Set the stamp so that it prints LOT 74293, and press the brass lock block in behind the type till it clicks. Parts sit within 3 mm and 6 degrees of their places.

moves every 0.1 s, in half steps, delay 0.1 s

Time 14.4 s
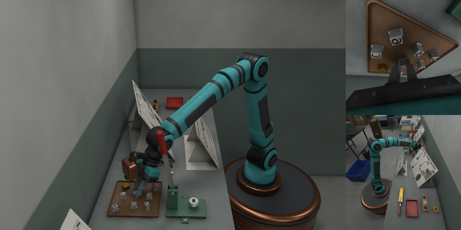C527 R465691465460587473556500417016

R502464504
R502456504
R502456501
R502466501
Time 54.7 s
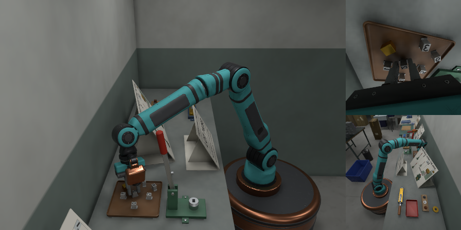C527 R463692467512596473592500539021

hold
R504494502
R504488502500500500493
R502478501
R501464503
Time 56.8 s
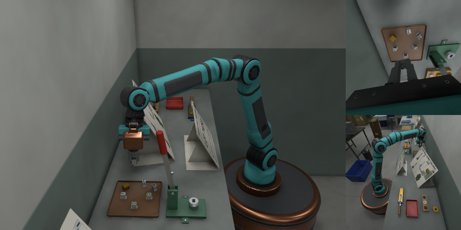C527 R465653473493597476600508504016

R548420586490558518500
R556442599487558515500
R559458604486558511500
R560476609485558507500
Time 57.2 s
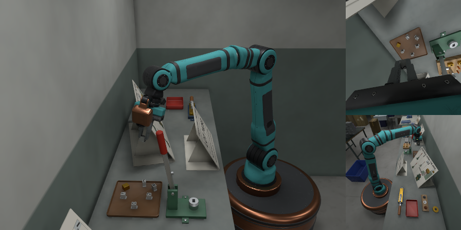C527 R474639489474593475593517467016

R560486609484560502500
R560494613485560497500
R559498612486560493500
R555504613484560490500
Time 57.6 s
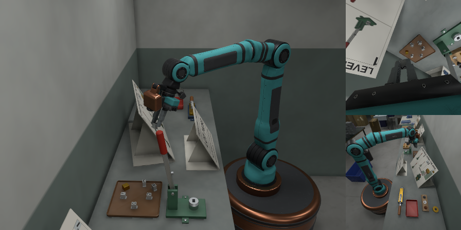C527 R485637509464591478573512433016

R554506613484560490500
R550508616485562490500
R548508616486562488500
R543510615485562490500
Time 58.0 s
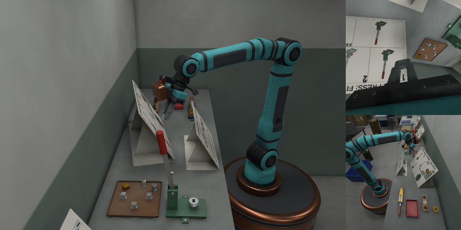C527 R495639532462591483537498407016

R540510615487562490500
R537512615487562494500
R536514615487564493500
R532518615486564495500
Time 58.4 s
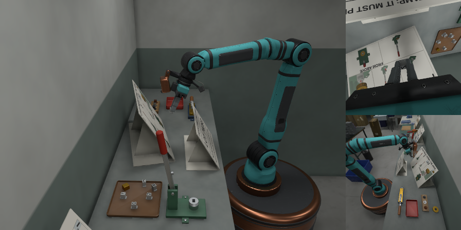C527 R502642553461592489498488401016

R532518617488564494500
R531522617489564495500
R533526617490564494500
R534530615493564492500
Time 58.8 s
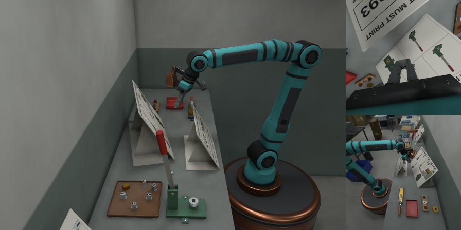C527 R507646572461592496463480409016

R534534614495562489500
R536538614499562487500
R539542614504564485500
R542546612506564483500
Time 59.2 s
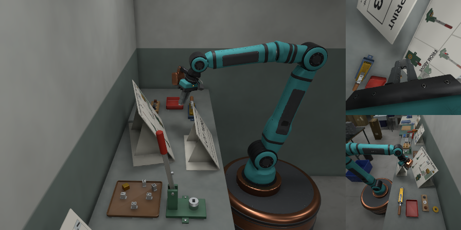C527 R514654596469595508426482436016

R542550610509562481500
R543554610510560482500
R543558608510560483500
R544562604511558485500
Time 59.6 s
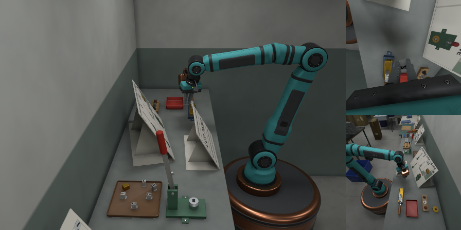C527 R521662613484597520407491465016

R544564598511554487500
R537566582508544490500
R530560563507534493500
R518548539504522496500
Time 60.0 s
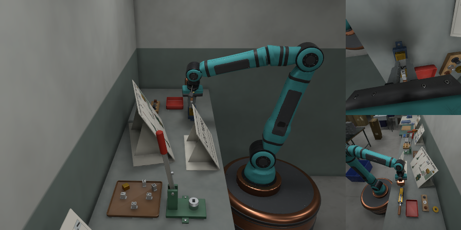C527 R528675630498596528400499496016

R510534522504512498500
hold
R502504502
R502498500
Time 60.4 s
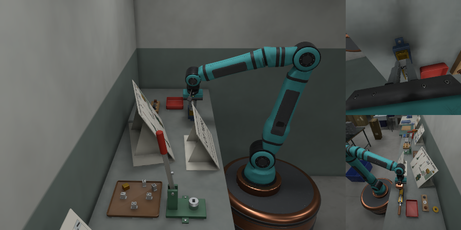C527 R530681634502595530400501504016

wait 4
R502500498
hold
hold
hold
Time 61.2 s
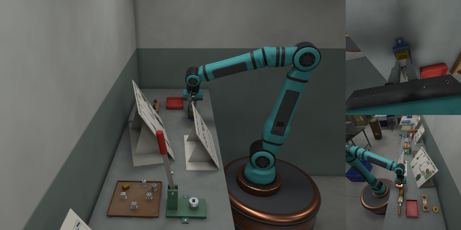C527 R530681634502596530400501504016

R502502498
R502508498500502502500
R502514498
R502516500
R502514500
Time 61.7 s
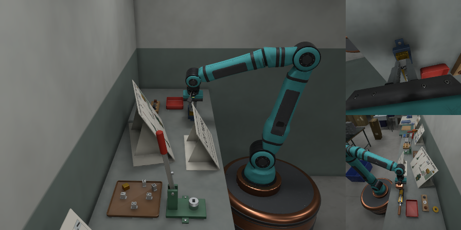C527 R530683634501596530400500505016

R502510500
R502506502
R502504508
R503502524
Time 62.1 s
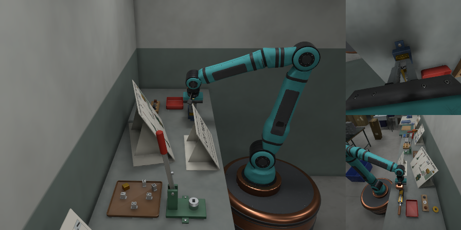C527 R530685634501596530400500505016

R504500540
R504498552
R505498554
R504498544
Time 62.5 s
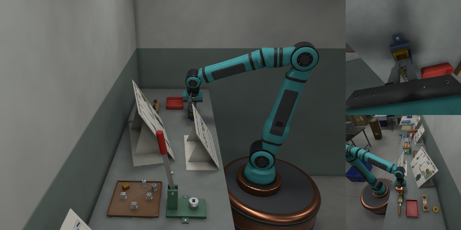C527 R530685640501596529400500505016

R503498530
hold
R502498504500500500500
hold
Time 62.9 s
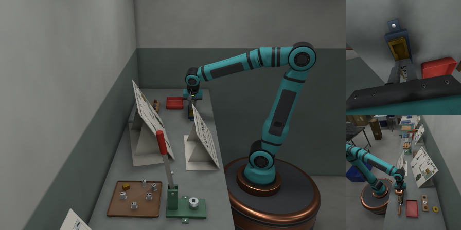C527 R531685646501596529400500505016

hold
R502498502502500500515
R502498502502500500511
hold
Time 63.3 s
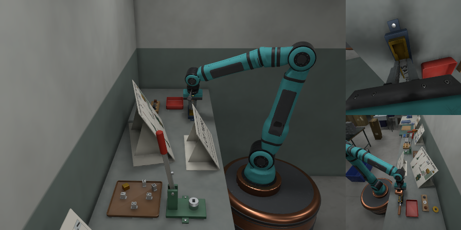C527 R531685646501596529400500505030

hold
R502496498
R502484500
R500468496
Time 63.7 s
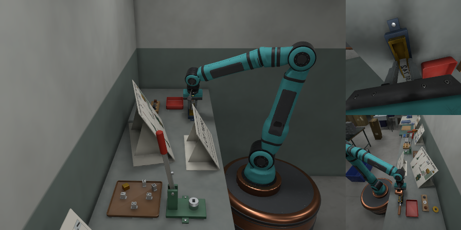C527 R531685646501596530400500505027

R493444480498492502500
R486428457498482504500
R475420427498468510500
R466422404496458516503
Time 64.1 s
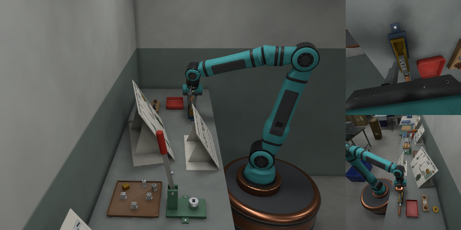C527 R529675641498596529400499498027

R462428390493450522500
R460436384491448525495
R459442381490446527500
R459444379490446526500
